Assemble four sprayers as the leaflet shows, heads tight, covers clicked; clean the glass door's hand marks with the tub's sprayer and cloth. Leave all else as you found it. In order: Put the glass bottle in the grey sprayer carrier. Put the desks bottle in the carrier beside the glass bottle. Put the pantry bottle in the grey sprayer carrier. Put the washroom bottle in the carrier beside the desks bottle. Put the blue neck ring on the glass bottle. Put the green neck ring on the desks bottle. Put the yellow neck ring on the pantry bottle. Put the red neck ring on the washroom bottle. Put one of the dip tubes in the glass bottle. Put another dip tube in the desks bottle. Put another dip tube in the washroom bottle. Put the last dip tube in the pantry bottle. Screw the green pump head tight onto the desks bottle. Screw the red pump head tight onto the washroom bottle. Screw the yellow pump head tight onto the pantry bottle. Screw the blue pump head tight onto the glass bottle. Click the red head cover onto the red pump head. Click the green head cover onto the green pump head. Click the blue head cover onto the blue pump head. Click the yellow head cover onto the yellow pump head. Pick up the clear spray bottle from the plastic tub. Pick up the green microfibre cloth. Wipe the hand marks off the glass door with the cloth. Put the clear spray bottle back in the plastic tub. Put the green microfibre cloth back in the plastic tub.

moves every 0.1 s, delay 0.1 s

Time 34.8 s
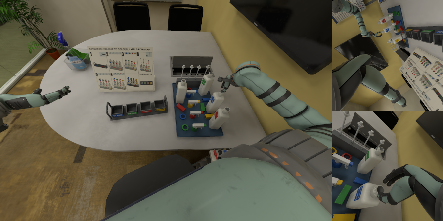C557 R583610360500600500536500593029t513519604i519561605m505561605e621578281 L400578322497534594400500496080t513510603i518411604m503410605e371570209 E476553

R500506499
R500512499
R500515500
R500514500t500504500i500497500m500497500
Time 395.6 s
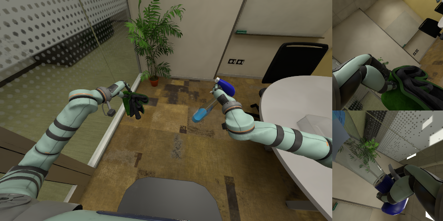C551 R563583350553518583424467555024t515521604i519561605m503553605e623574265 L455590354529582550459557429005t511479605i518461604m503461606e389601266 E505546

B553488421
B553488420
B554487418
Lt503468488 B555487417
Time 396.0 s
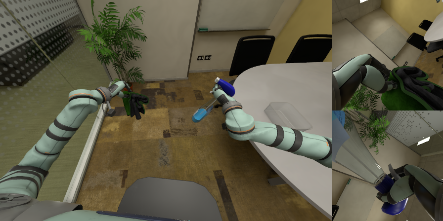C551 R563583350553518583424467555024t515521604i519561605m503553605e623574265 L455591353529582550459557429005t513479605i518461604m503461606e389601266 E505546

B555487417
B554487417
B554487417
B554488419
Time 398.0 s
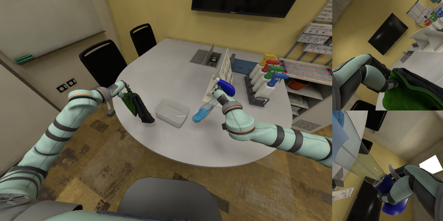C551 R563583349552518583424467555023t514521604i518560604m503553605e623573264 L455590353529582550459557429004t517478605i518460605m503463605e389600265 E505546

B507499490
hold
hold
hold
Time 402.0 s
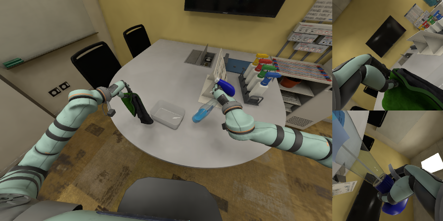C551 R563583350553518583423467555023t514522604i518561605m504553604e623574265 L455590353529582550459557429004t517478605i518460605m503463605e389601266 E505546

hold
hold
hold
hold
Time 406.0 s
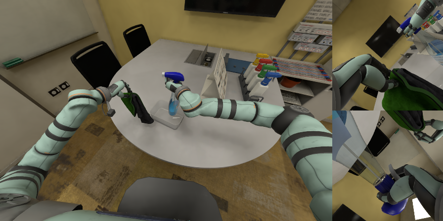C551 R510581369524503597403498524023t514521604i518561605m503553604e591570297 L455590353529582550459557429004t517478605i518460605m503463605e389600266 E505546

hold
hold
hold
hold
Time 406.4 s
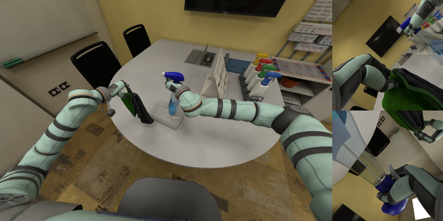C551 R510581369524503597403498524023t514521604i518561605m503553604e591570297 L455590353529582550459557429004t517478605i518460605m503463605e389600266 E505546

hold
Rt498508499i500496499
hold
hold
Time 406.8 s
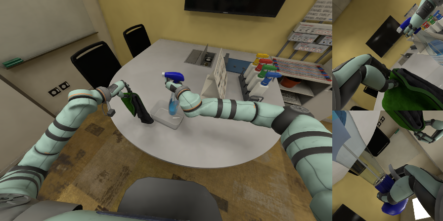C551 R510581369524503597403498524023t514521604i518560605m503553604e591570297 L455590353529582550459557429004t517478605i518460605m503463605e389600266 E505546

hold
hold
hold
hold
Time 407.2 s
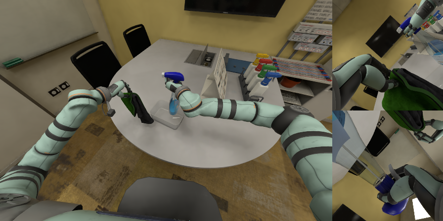C551 R510581369524503597403498524023t513521604i518560604m503553604e591570297 L455590353529582550459557429004t517478605i518460605m503463605e389600266 E505546

hold
R501502499499502499500t501509498
R501507498498504498500
R501514498498504497500
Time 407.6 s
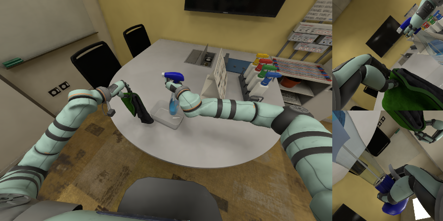C551 R510582369526503597403499526023t513521604i518560604m503553604e590570297 L455590353529582550459557429004t517478605i518460605m503463605e389600266 E505546

R502522498498503498500e494509499
R501527498498502499500
R501529499
R501531499
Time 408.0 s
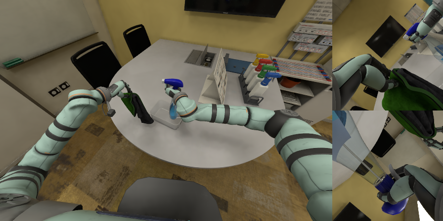C551 R510592368530505595405503530022t514522604i518560604m503553604e588575297 L455590353529582550459557429004t517478605i518460605m503463605e389601266 E505546

R501529498
R501525498t499507499
R500520498e495508498
R501512499500500500500
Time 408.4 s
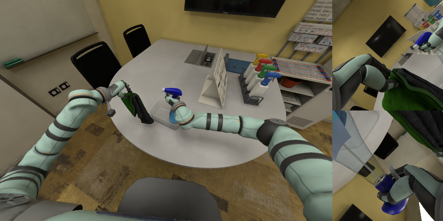C551 R510604368530505595405503530021t514522604i518560604m503553604e586583294 L455590353529582550459557429004t517478605i518460605m503463605e389601266 E505546

R501505499t499506499i500498500
R501504498t500502500i500499500m500499500
R501503499t501500500i500501500m500501500
R501505499t501500500
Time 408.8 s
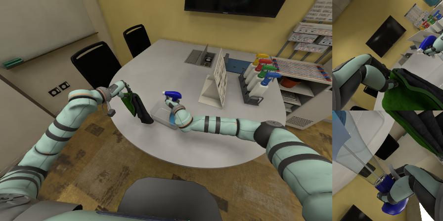C551 R510610368530505595405503530023t514521604i518561604m503553604e585585293 L455590353529582550459557429004t517478605i518460605m503463605e389601266 E505546

R501507500
R502507500t503501500m500501500
R502507500t505498500i500503500m500504500
Rt506491500i500511500m500515500
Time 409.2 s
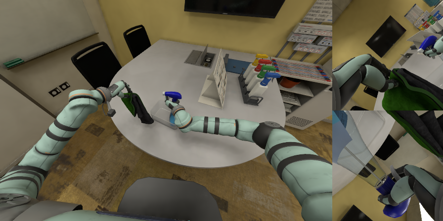C551 R510611369530505595405503530028t509518604i518562604m503554604e584586294 L455590354529582550459558429004t517478605i518460605m503463605e389601267 E505546

R501505500t508484500i500520500m500520500
R500503495t509478500i500526499m500522501
R498499488t506475497i500525495m500520500
R495496480t501481497i500511498m500517500
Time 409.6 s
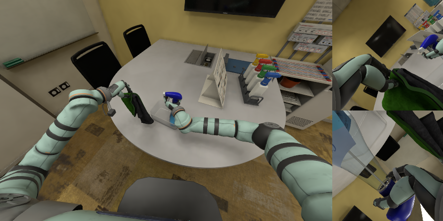C551 R510613368530506595405503530062t514503604i518582605m503573605e584586293 L455591354529582550459557429004t517478605i518460605m503463605e389601266 E505546

R493495474t498493499i500499500
R493497472t496501501i500496502e499508495
R492496473i500497501e499507496
R492492474e498508495
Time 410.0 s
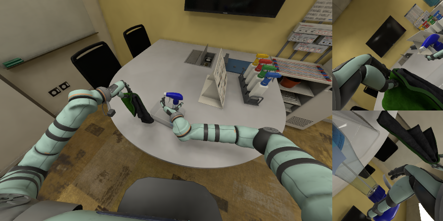C551 R507612359530506595405503530081t515486602i518591603m503588605e585590290 L455590353529582550459557429004t517478605i518460605m503463605e389601266 E505546

R492488474e498508495
R494486478e498506497
R496488483e498504498
R498493491
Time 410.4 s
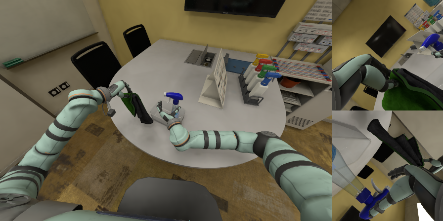C551 R503608347530506595405503530081t513489603i518589604m503589605e584593288 L455590353529582550459557429004t517478605i518460605m503463605e389601266 E505546

R500497497
hold
hold
hold
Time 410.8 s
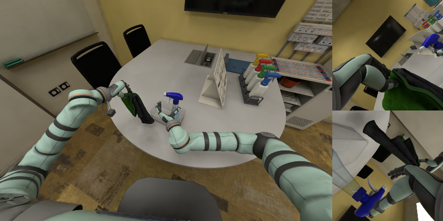C551 R503607345530505595405503530081t513489603i518589604m503589605e584594288 L455590353529582550459557429004t517478605i518460605m503463605e389601266 E505546

hold
hold
R502499499
hold
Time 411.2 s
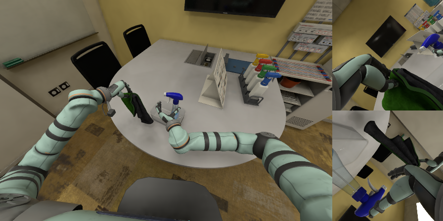C551 R503607345530505595405503530081t513489603i518589604m503589605e584594288 L455590353529582550459557429004t517478605i518460605m503463605e389601266 E505546

hold
hold
hold
hold
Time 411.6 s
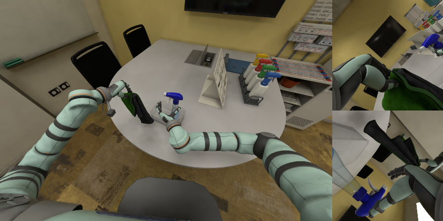C551 R503607345530505595405503530081t513489603i518589604m503589605e584594288 L455590353529582550459557429004t517478605i518460605m503463605e389601266 E505546

hold
hold
hold
hold
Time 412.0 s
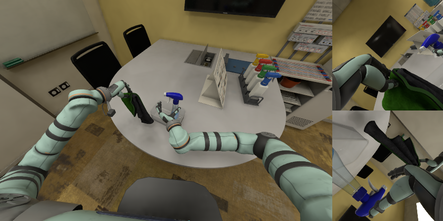C551 R503607345530505595405503530081t513489603i518589604m503589605e584594288 L455590353529582550459557429004t517478605i518460605m503463605e389601266 E505546

hold
hold
hold
hold
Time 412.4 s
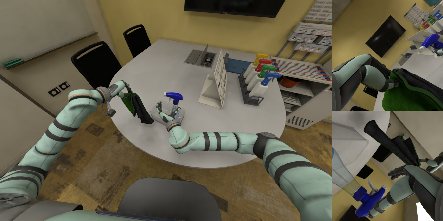C551 R503607345530505595405503530081t513489603i518589604m503589605e584594288 L455590353529582550459557429004t517478605i518460605m503463605e389601266 E505546

hold
hold
hold
hold
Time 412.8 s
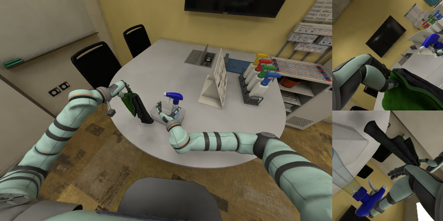C551 R503607345530505595405503530081t513489603i518589604m503589605e584594288 L455590353529582550459557429004t517478605i518460605m503463605e389601266 E505546

hold
hold
hold
hold
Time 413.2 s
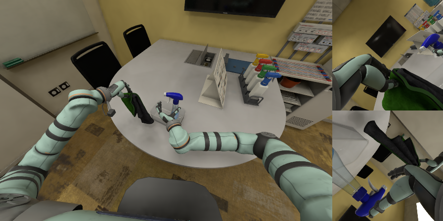C551 R503607345530505595405503530081t513489603i518589604m503589605e584594288 L455590353529582550459557429004t517478605i518460605m503463605e389601266 E505546

hold
hold
hold
hold
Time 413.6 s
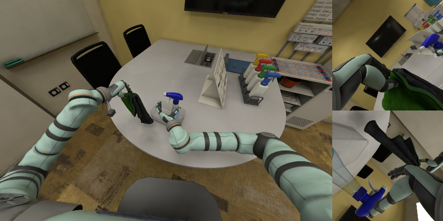C551 R503607345530505595405503530081t513489603i518589604m503589605e584594288 L455590353529582550459557429004t517478605i518460605m503463605e389601266 E505546

hold
hold
hold
hold
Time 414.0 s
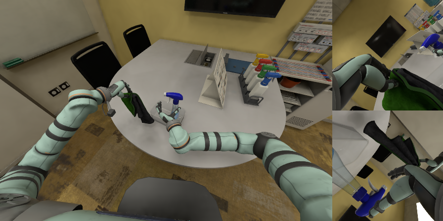C551 R503607345530505595405503530081t513489603i518589604m503589605e584594288 L455590353529582550459557429004t517478605i518460605m503463605e389601266 E505546

hold
hold
hold
hold
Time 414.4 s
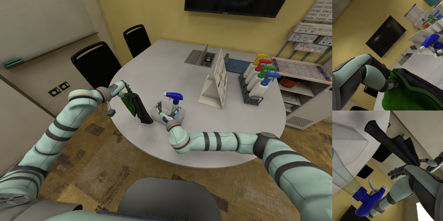C551 R503607345530505595405503530081t513489603i518589604m503589605e584594288 L455590353529582550459557429004t517478605i518460605m503463605e389601266 E505546

R504494495 L501493499
R508489489 L501487500
R514483482 L502479500
R519477476 L503473501
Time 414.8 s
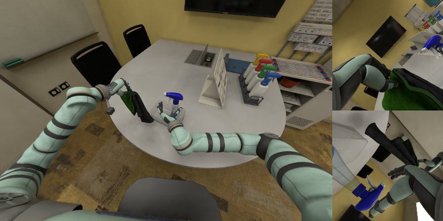C551 R505604342530506595405503530081t513489603i518589604m503589605e586594287 L455587354529582550459557429004t517478605i518460605m503463605e389599268 E505546

R522474473e522495492 L506473505
R524473473e522494491 L509478510
R527475480500502500500e523493489 L513486516
R531479490500504501500e524490489 L518493521
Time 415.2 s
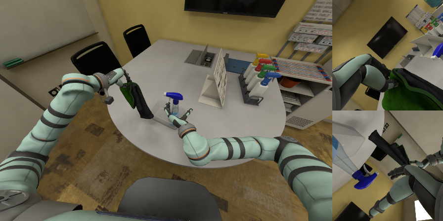C551 R515593331530506595405503530081t513489603i518589604m503589605e595592283 L458577358529582550459557429004t517478605i518460605m503463605e389593276 E505546

R537485503500505501500e527485489 L520497524
R541489514500507501500e529481488 L520499524
R543491519500508501500e528478487 L519498524
R543492520500508501500e526476486 L517498521
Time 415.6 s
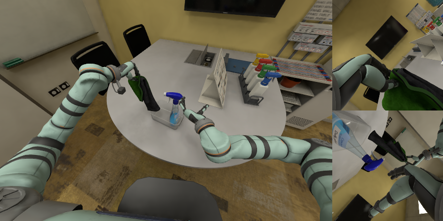C551 R532587334538507592408502538081t513489603i518589604m503589605e607585278 L466577369529582549458557429004t517478605i518460605m503463605e397593287 E505546

R543492521499508501500e524476486 L513499515
R542492521499508502500e522477486 L508498509
R541492520500508501500e518479487 L504498504
R537492518500507501500e514481489
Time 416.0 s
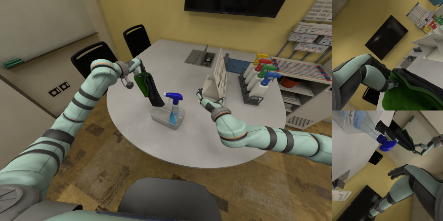C551 R551585344548509587413500549081t513489603i518589604m503589605e618574271 L471577375529582550458557429004t517478605i518460605m503463605e403592293 E505546

R528494513499505501500
R518496508500503501500
R508497503500502500500
R502498500
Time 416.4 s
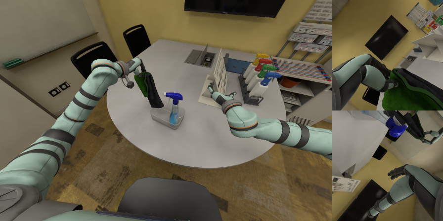C551 R562583349554510584416499554081t513489603i518589604m503589605e623568267 L471577376529582550459557429004t517478605i518460605m503463605e404592293 E505546

hold
hold
hold
hold
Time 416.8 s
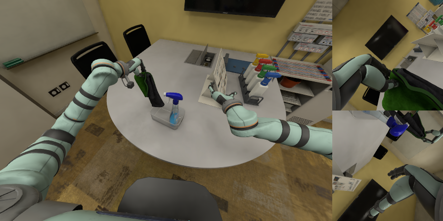C551 R563583349555510583416500555081t513489603i518589604m503589605e623567267 L471577376529582550459557429004t517478605i518460605m503463605e404592293 E505546

R499498499
hold
R499499499
hold
hold
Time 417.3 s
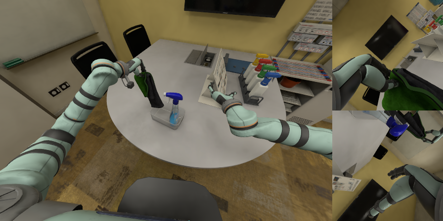C551 R563583349555510583416500555081t513489603i518589604m503589605e623568267 L471577376529582550459557429004t517478605i518460605m503463605e404592293 E505546

hold
hold
L503502498
L507506496
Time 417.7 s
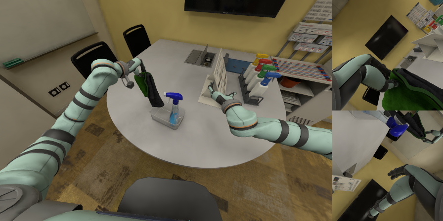C551 R562583349555510583416500555081t513489603i518589604m503589605e623568267 L471577376529582550459557429004t517478605i518460605m503463605e404592293 E505546

L511512495
L514517495
L513522496
L510526497
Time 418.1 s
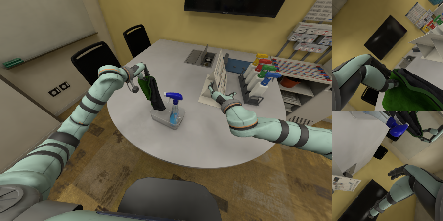C551 R562583349555510583416500555081t513489603i518589604m503589605e623568267 L476583374529582550459557429004t517478605i518460605m503463605e407596292 E505546

L507528498
L505529499
L506528500499500500500
L506527500497500500500
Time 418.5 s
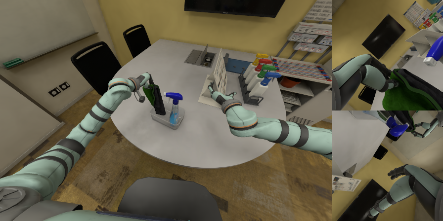C551 R562583349555510583416500555081t513489603i518589604m503589605e623568267 L480596374529582550459557429004t517478605i518460605m503463605e410603287 E505546

L507525500495500500500
L508525500493501500500
L508524500493501500500
L508523500493500500500
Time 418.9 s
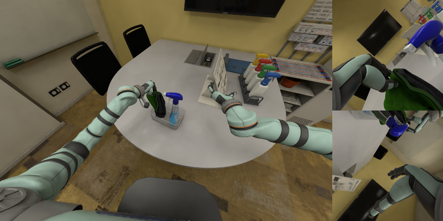C551 R562583349555510583416500555081t513489603i518589604m503589605e623568267 L482607374529585545458553426004t517478605i518460605m503463605e413606286 E505546

L508524500492500500500
L507524500491501500500
L506524499491501500500
L505524498490500500500t499469487
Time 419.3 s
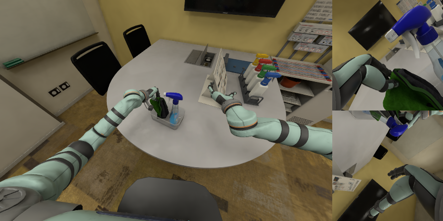C551 R562583349555510583416500555081t513489603i518589604m503589605e623568267 L487620375529590532458542420003t517478605i518460605m503463605e417606287 E505546

L505524498489501501500
L505524498489501501500
L504523498490500500500
L503522498493500500500
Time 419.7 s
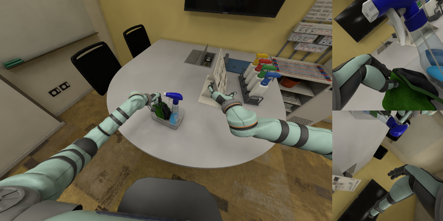C551 R562583349555510583416500555081t513489603i518589604m503589605e623568267 L489632374529594517457529415003t517478605i518461605m503463605e420606289 E505546

L502519498496500500500
L501516498
L500512498
L500508499t500470488i497517490m501507495
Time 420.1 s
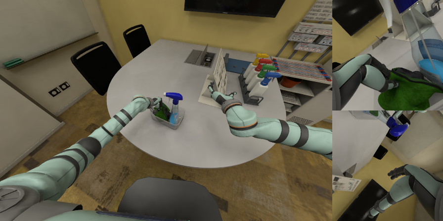C551 R562583349555510583416500555081t513489603i518589604m503589605e623568267 L490642373529595510457523413003t516478605i518461605m503463605e423606289 E505546

L500503499t498479493i498507496m500498499
Lt497497498i500485502m500483501
Lt496510499i500473501m500473502
Lt497514499i501477500m500472500
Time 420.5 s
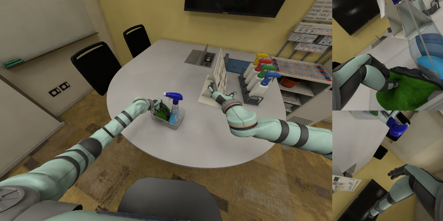C551 R562583349555510583416500555081t513489603i518589604m503589605e623568267 L490644373529595510457523413006t516477605i517457605m503458605e423607289 E505546

Lt497516500i501479498m501480499
Lt499508500i500492499m500491499
Lt500502500i500497500m500498500
hold
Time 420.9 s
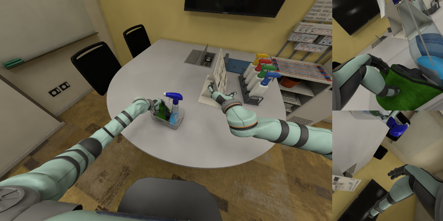C551 R562583349555510583416500555081t513489603i518589604m503589605e623568267 L490644373529595510457523413047t512491604i518431605m504431605e424607289 E505546

Li500501500
Li500501500
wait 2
L499493500
L498486500
L497479500
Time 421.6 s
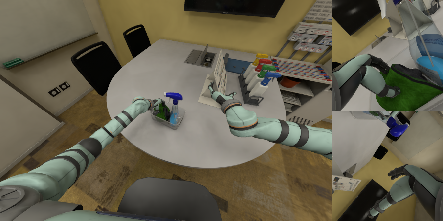C551 R562583349555510583416500555081t513489603i518589604m503589605e623568267 L490644373529595510457523413045t513490604i518432605m503432605e423607289 E505546

L495473501
L492469501
L488466500
L482463500
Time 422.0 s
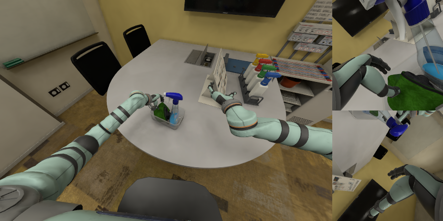C551 R562583349555510583416500555081t513489603i518589604m503589605e623568267 L488633374529595511457523413045t513490604i518432605m503432605e420604291 E505546

L478460499
L477459499
L476459499
L476459499
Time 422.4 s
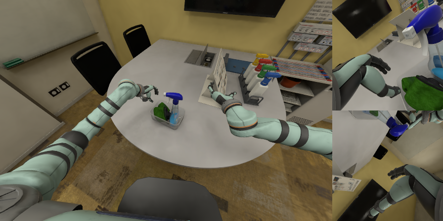C551 R562583349554510583416500555081t513489603i518589604m503589605e623568267 L481618374529595511457523413045t513490604i518432605m503432605e412598293 E505546

L478461500
L482468500
L487477499
L493487499
